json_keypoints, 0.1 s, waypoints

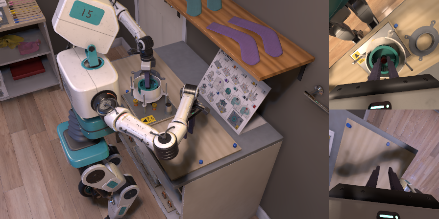R 380 -330 946, 0 0 -100, -95 -31 0, 33. L 370 84 954, 0 0 -100, 50 87 0, 21. Base. Camera -227 -1247 2142, 34 64 -69, 89 -46 0
{"right": {"points": [380.2, -329.7, 1065.8, 405.3, -321.6, 945.8, 355.4, -338.0, 945.8]}, "left": {"points": [369.5, 83.6, 1073.7, 379.7, 101.6, 953.7, 359.5, 66.1, 953.6]}, "base": [0.0, 0.0, 0.000]}

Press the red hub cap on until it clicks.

{"right": {"points": [380.4, -329.9, 1065.9, 405.4, -321.7, 945.9, 355.5, -338.1, 945.9]}, "left": {"points": [369.5, 83.7, 1072.7, 374.6, 92.8, 952.7, 364.4, 75.2, 952.7]}, "base": [-0.2, 0.0, 0.000]}
